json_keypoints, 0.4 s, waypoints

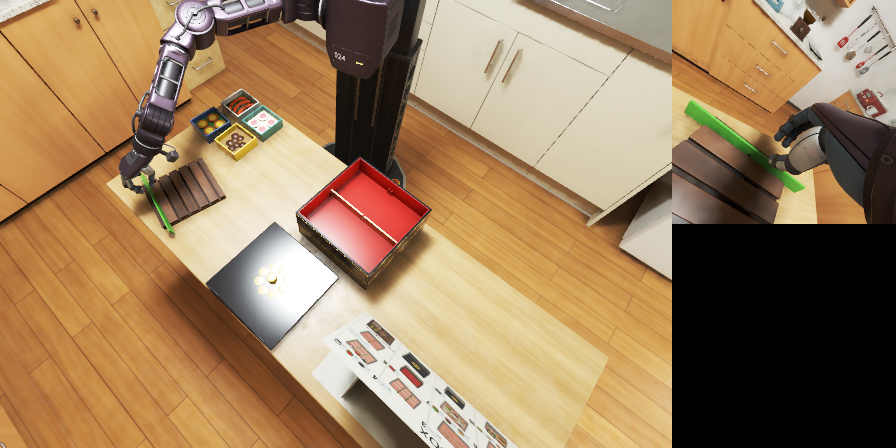R 686 -321 80, 7 -4 -100, 88 -47 8, 18, tips 13 24 105, 20 54 106, 5 54 105, -8 34 56, -18 33 50. Base. Camera 926 357 879, -42 -20 -89, -46 89 2
{"arm": {"points": [677.9, -315.5, 199.8, 669.8, -311.8, 78.7, 702.7, -329.5, 81.7], "thumb": [12.8, 24.1, 104.8], "index": [20.3, 54.3, 105.5], "middle": [5.3, 54.3, 105.3], "ring": [-8.0, 33.7, 55.5], "little": [-17.6, 32.5, 49.8]}, "base": [0.0, 0.0, 0.000]}

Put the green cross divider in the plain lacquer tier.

{"arm": {"points": [678.4, -319.0, 148.8, 671.5, -314.9, 27.5, 704.9, -332.8, 31.0], "thumb": [12.7, 23.4, 104.9], "index": [20.3, 55.0, 105.5], "middle": [5.2, 54.3, 105.3], "ring": [-8.1, 33.9, 54.8], "little": [-18.2, 32.5, 49.2]}}
